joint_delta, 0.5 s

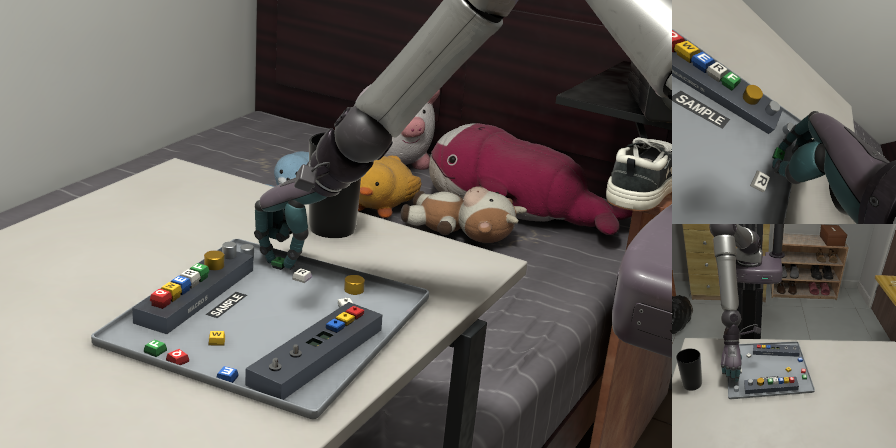R joints 16 64 16 84 53 -4 -72, 677 -19 22, 0 1 -100, 100 9 0, 6, tips 15 32 125, 15 62 126, 6 43 74, -9 40 66, -21 39 59. Torso joints 812. Base. Camera -109 1058 675, 49 -77 -41, -83 -56 5

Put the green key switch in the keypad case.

R520435606656486353551494t500503499i500497499m500500497r500500497l500500497
